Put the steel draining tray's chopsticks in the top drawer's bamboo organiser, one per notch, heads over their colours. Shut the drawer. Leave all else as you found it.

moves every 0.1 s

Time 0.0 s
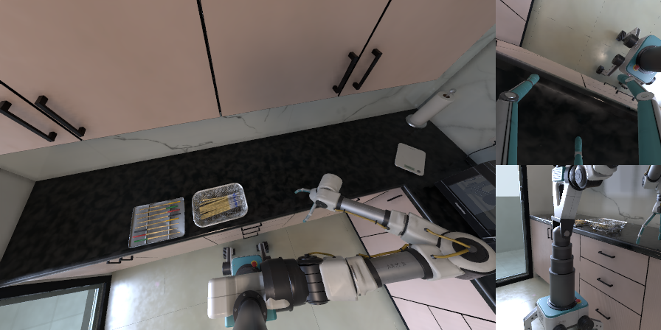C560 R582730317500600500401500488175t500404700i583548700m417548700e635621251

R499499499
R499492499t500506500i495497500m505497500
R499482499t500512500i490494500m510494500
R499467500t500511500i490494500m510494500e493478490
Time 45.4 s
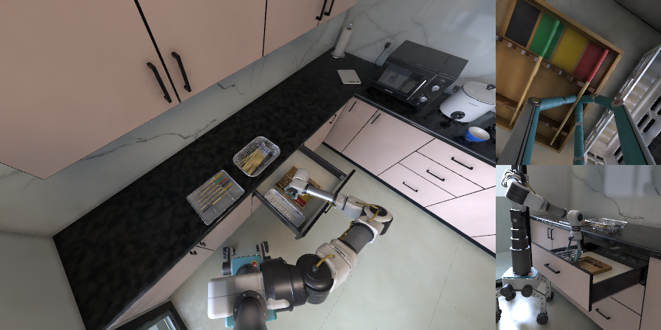C560 R572780351500600500428500431004t500489699i506505698m495504698e625672284

Rt500502500i499499500m501499500
Rt500499500i501500500m499500500
Rt500499500i501500500m499500500
Rt500498500i502501500m498501500
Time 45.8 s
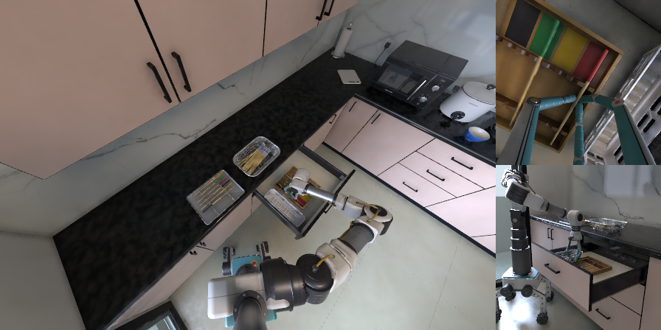C560 R572780351500600500428500431006t500487699i506505698m494505699e625672284

Rt500498500i502501500m498501500
Rt500497500i503501500m497501500
Rt500499500i504502500m496502500
Ri504501501m495502501
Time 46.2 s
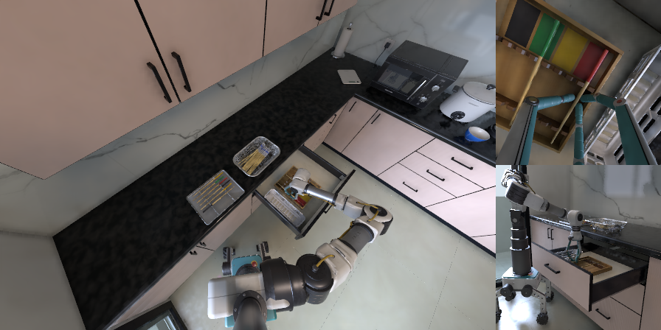C560 R572780351500600500428500431013t500485699i510507698m491507699e625672284

Ri503501501
Rt500499500
Ri501500500m499500500
Ri501500500
Rm499500500
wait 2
R499486499i501501500
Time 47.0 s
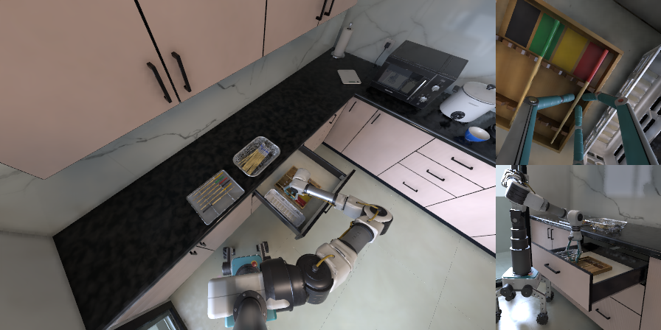C560 R573780351500600500428500431019t500484699i513508699m486508699e625672284

R499472499
R499453500i501500500
R499441499500501500500
R498433499500505500500
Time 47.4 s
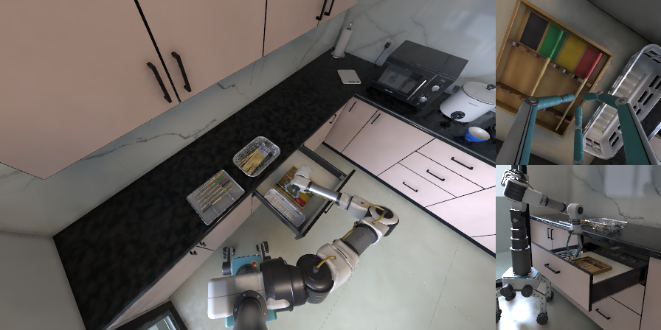C560 R572767351500600500427500431019t500484699i514508699m486508699e628668282

R497430498500510500500
R493430498500516500500e505479496
R487431497499520500500e502480501
R479433495499522500500
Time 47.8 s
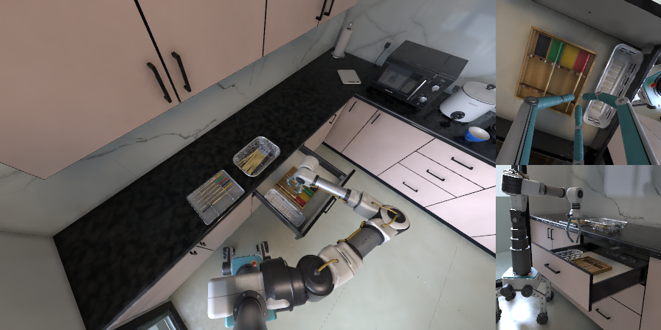C560 R570743351500600501417500444019t500484699i514508699m486508699e629661280

R472436493499522500500
R462442492500522499500
R454448490500521499500
R446457489500521500500
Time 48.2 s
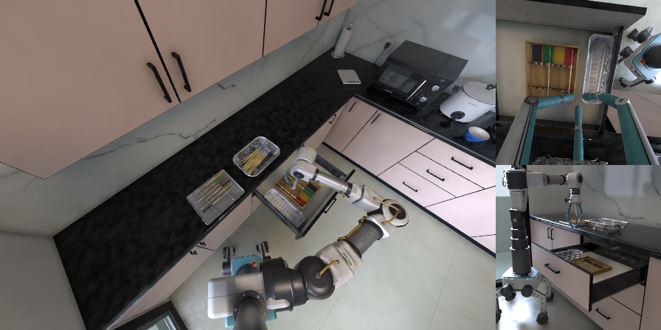C560 R559723348500600501405501468019t500484699i514508699m486508699e626657287

R441465488499522500500e476490535
R436475486499522500500
R433482486499522500500
R431490485500522500500
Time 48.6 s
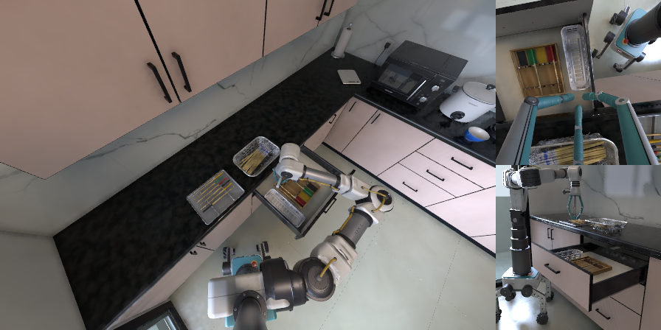C560 R538713344501600500400501493019t500484699i514508699m486508699e616654300

R431494486500522501500
R431497486500523501500e457498537
R431499486500523501500e452497536
R431499485500522500500e450496534
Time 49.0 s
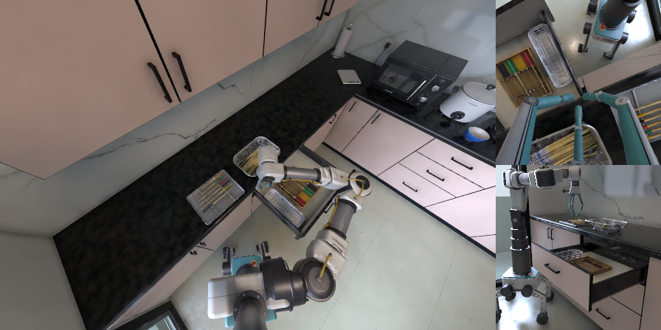C560 R514712340501600500402501520019t500484699i514508699m486508699e600653314

R430499485500522500500
R431499485500522501500
R431499485500522501500
R431499485501522501500
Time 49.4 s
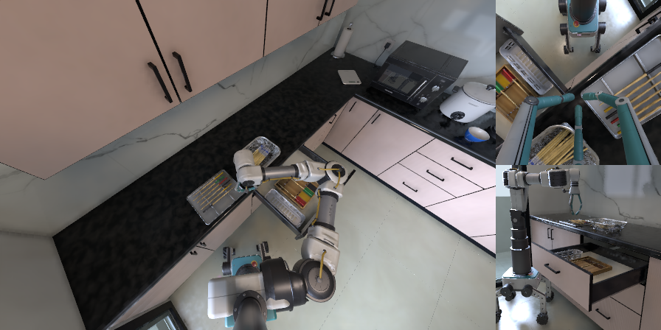C560 R491712335501600499411501545019t500484699i514508699m486508699e580652325

R431499485501522500500
R431500485501522500500
R432502486500521501500e438497510
R439514487500516501500
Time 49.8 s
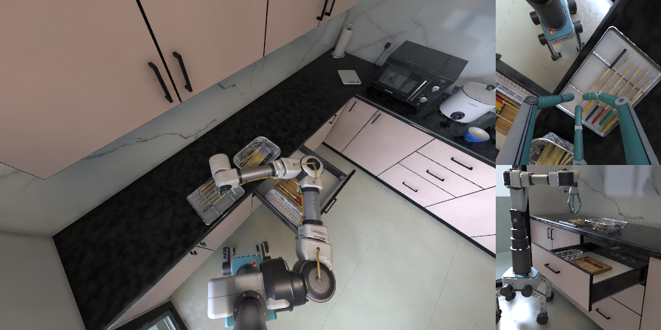C560 R467712330501600500426501567019t500484699i514508699m486508699e557651331

R449526489500511501500
R466534491
R482532495
R493521497
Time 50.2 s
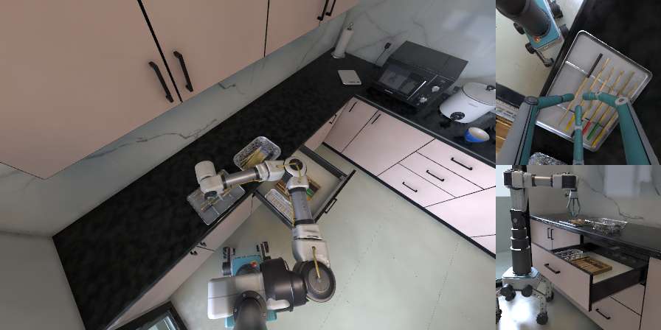C560 R454722327501600499433501574019t500484699i514508699m486508699e545655332

hold
hold
hold
hold
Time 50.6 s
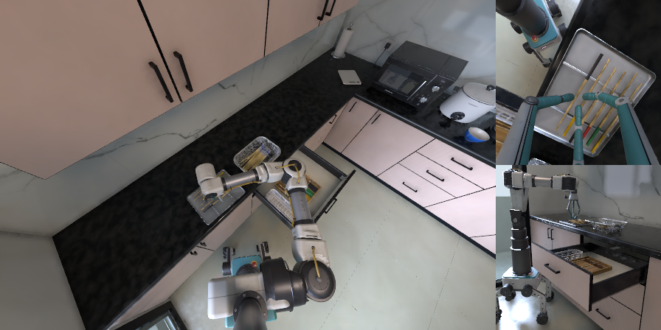C560 R453725327500600500432500574019t500484699i514508699m486508699e544657332

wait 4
R499500499
hold
hold
R499507499
R500514499
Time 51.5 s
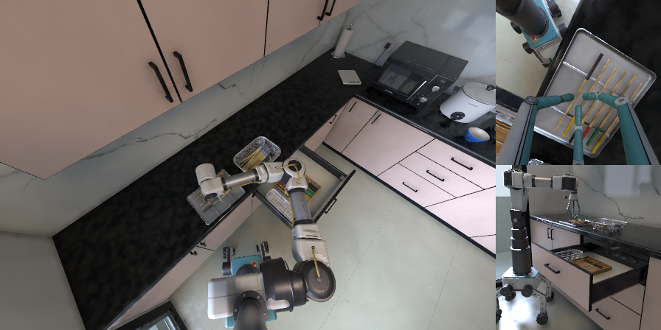C560 R453725327500600500432500574019t500484699i514508699m486508699e544657332

R500519499
R499517500501500500500
R499515499
R499512499
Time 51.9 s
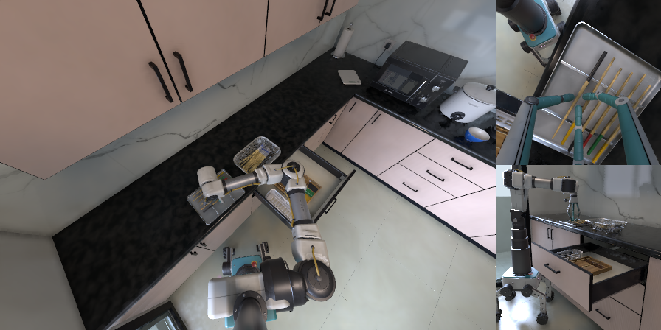C560 R453732327500600500432500574019t500484699i514508699m486508699e544661331

R499508499
hold
hold
hold
Rt500502500i498499500m502499500
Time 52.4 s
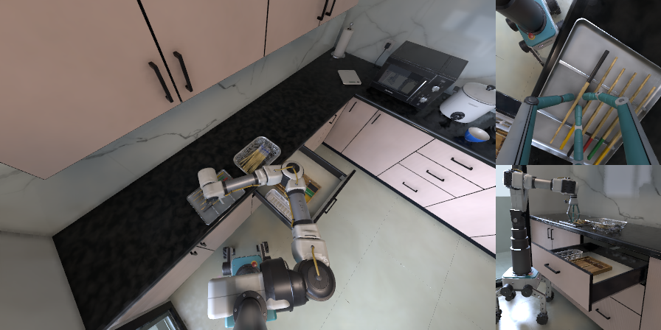C560 R453734327500600500432500574019t500484699i514508699m486508699e544662331

Rt500504500i496498500m504497500
Rt500504500i496498500
Rt500504500i496498500m504498500
R500499499t500503499i495497498m505497498
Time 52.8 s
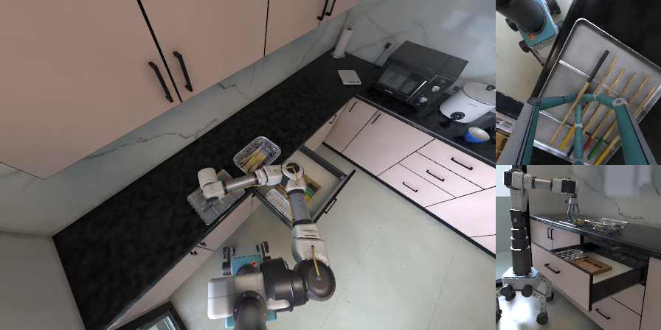C560 R453734327500600500432500574010t500488700i510506700m491506700e544662331

Rt500506497i492495496m508495496
Ri493496497
Rt500507498i496496499m504496499
Ri498496499
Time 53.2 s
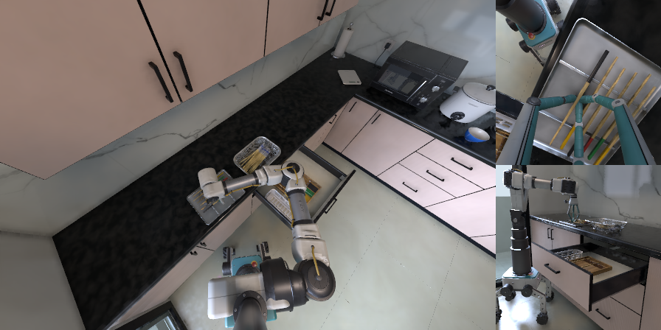C560 R453734327500600500432500574004t500489699i506505698m494505698e545662331

Rm503495499
Ri498495499
hold
R499497499
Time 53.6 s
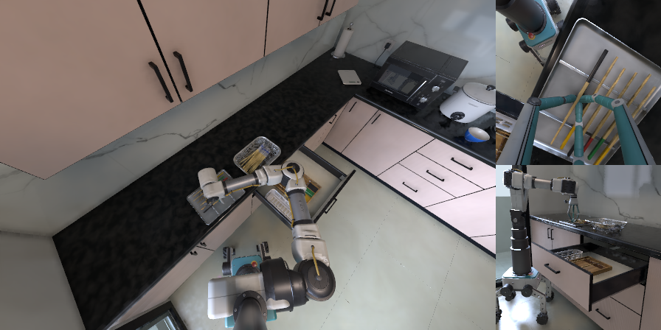C560 R453734327500600500432500574004t500489699i506505698m494505698e545662331

R499488499
R501475499m502494498
R507460501500499500500
R516450504500496500500e516471501
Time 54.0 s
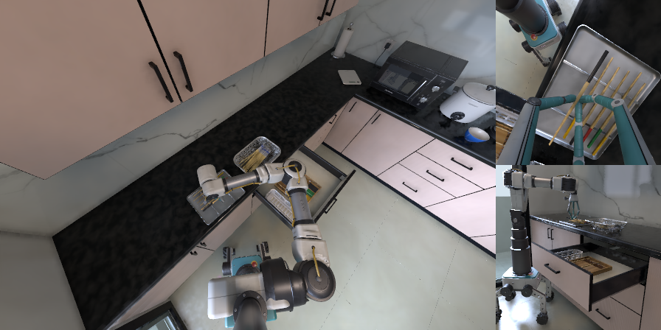C560 R455725327500600500432500573004t500489699i506504698m494504698e546659332

R530451510500491500500i499495499m501495499e531472500
R544460514500486500500e544478497
R556476517500482499500e556489494
R561487520500481499500
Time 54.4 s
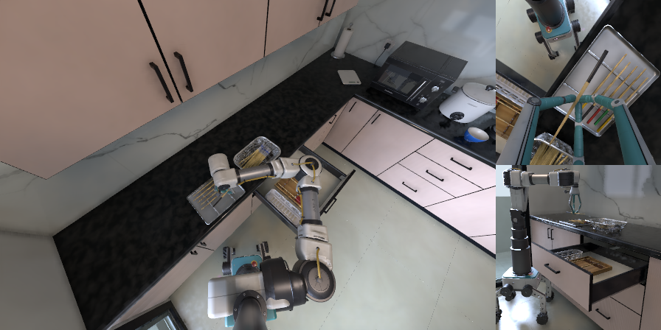C560 R470713333499600501421499561004t500489699i506504698m494504698e559651331

R563495521500480499500
R563498521499480499500
R564499520499480499500
R564499520500481499500
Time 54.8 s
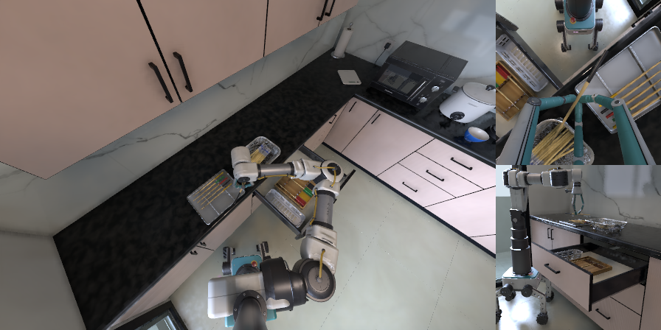C560 R492712341499600500408500540004t500489699i506504698m494504698e579652326

R563499520500481499500
R563499521500480499500
R563499521500480499500e550501471
R564499521500480500500e547500469
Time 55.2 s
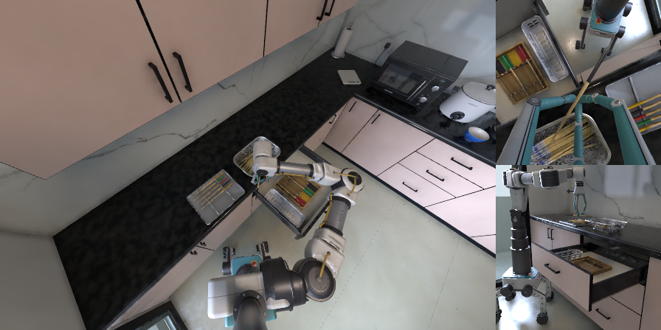C560 R514712348499600500402500517004t500489699i506504698m494504698e597653317

R564499520500480500500e544500468
R564499520500480499500e540501468
R563499521500480499500i500495499m501494499
R563498521501480499500
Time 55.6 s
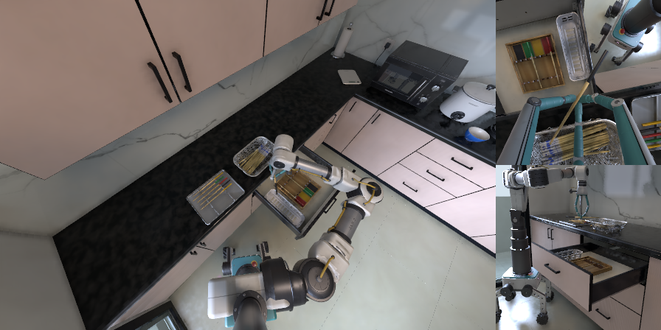C560 R537712356499600500400499494004t500489699i506504698m494504698e611653306

R563498521501481499500
R563499520500481499500
R563501520500480499500
R563504521500480500500
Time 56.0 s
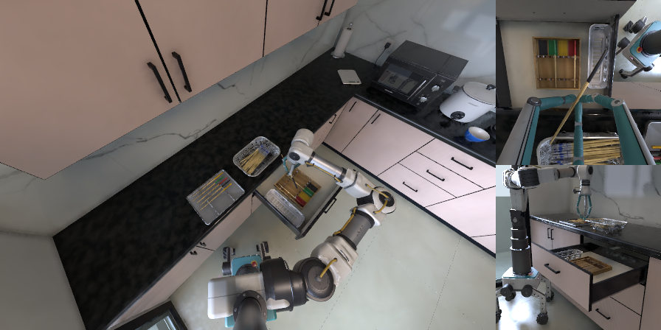C560 R559713363500600499404499470004t500489699i506504698m494504698e619654297

R562509520501480500500e517501478
R561514520501480500500e514501481
R558522519501480499500
R555530518500480499500
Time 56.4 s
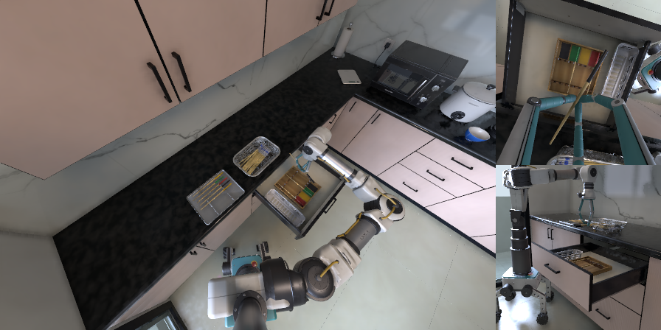C560 R580718371499600500414499449004t500489699i506504698m494504698e624654290

R548540515500480499500
R542548513501481499500
R534554510501486499500
R526558508501491499500
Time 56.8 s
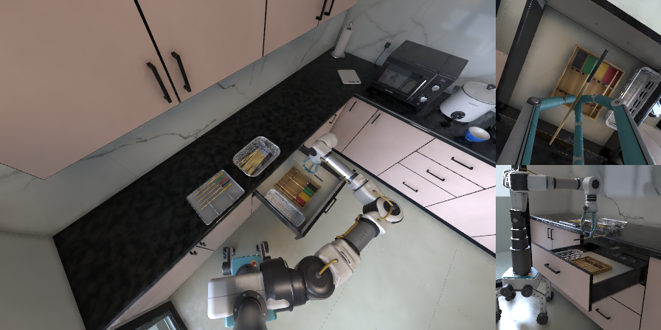C560 R595736375500600499426499432004t500489699i506504698m494504698e625659288

R517562505e496517503
R511565503501498500500e495517504
R506565501
R502562500
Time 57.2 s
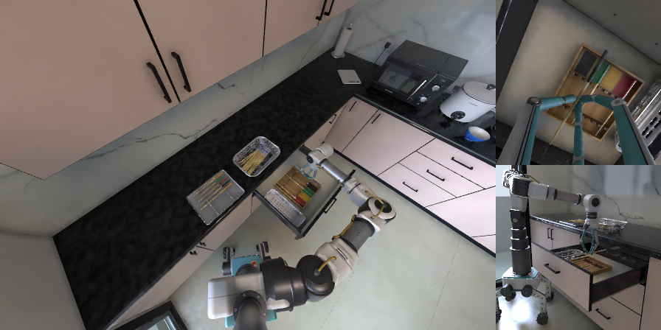C560 R599759377499600499428499430004t500489699i506504698m494504698e623664289

R500553499
R499540499
R499523499
R499510498
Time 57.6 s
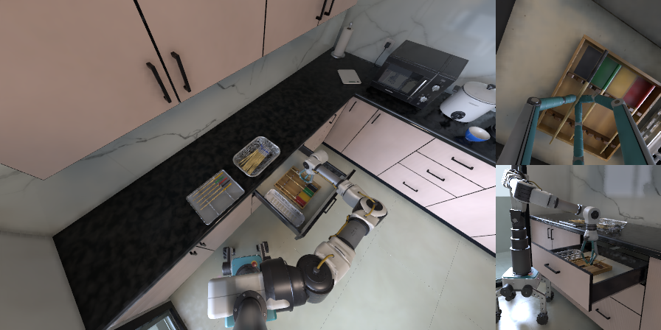C560 R599772377500600500428499430004t500489699i506504698m494504698e621670291

hold
hold
R499498499
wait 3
Rt500508497
R499497499
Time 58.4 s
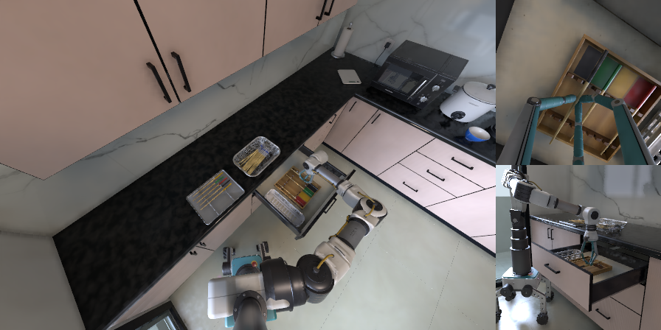C560 R599773377500600500428500430004t500489699i506504698m494504698e621671291

hold
hold
hold
R500508499
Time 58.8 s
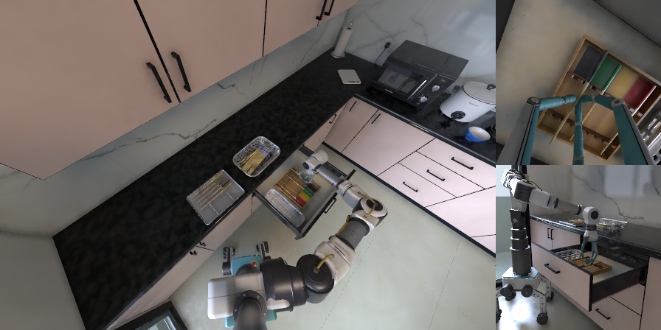C560 R599772377500600500428500430004t500489699i506504698m494504698e621671291

R500516499
R499521499
R499518499500500499500
R499510499
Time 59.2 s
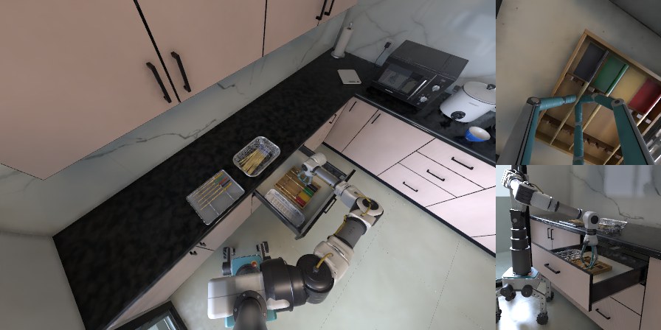C560 R599779377500600500428500430004t500489699i506504698m494504698e619673292

hold
hold
hold
Rt500506498i500496499m501496499
Rt500502500i500499500m500499500
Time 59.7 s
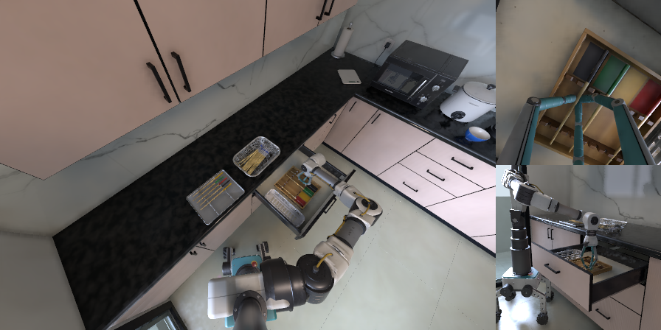C560 R599780377500600500428500430005t500488699i507504698m494504698e619674292

Rt500499500i501500500m499500500
Rt500499500i501501500m499501500
Rt500499500i502501500m498501500
Rt500498500i503501500m497501500
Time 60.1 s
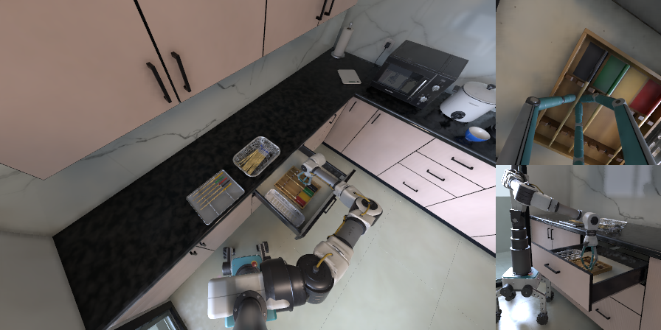C560 R599780377500600500428500430009t500486699i508505698m492505699e619674292

Rt500497500m497501500
Rt500498499i503502500m496502500
Rt500500499i503502501m496502501
Rt500500501i503502501
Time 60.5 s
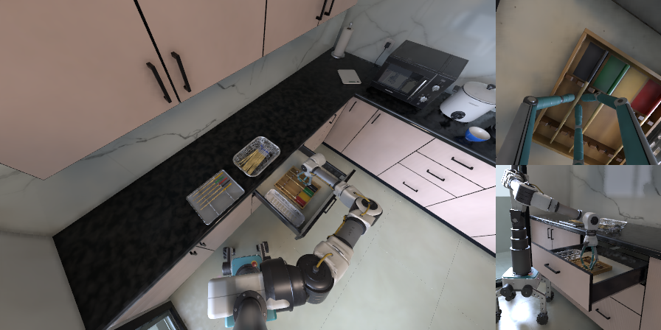C560 R599780377500600500428500430017t500484699i512508699m487507699e619674292

Rt500500501
hold
Ri501500500
Rm499500500
R499497499t500499500m499501500
R499486499
R499473499
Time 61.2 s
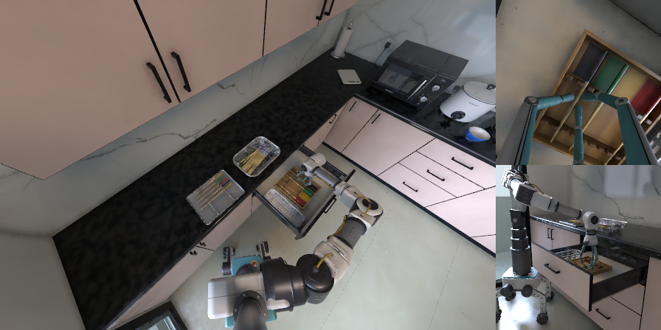C560 R599778376500600500428500430019t500483700i514508699m486508700e619673292

R500455500
R500443499e509478494
R498433500500502500500
R497431498500504500500
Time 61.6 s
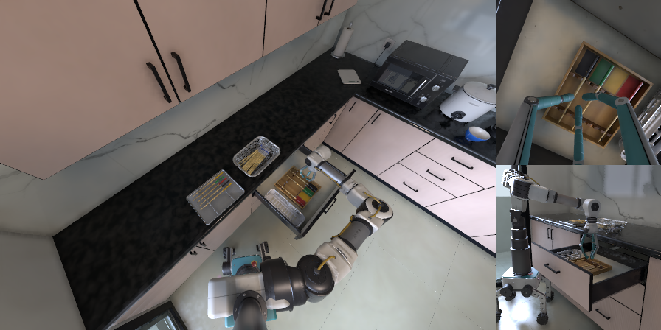C560 R599759377500600500427501431020t500483700i514508699m486508700e623667290

R492431497499509500500
R488432495499514500500
R481433494499517500500
R474436492500518500500e500482503
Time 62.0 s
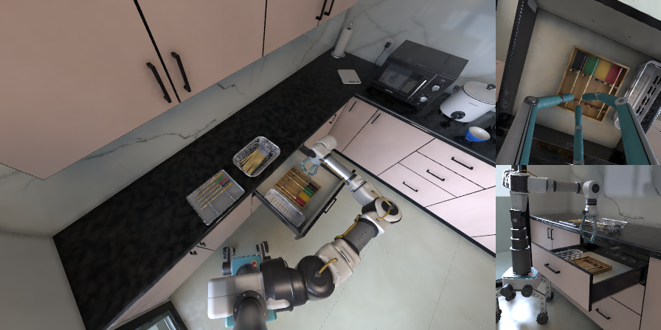C560 R595736375500600500417500444020t500483700i514508699m486508700e625660288

R465441489500518500500
R457447487500518500500
R449456484499518500500
R444465483499518500500
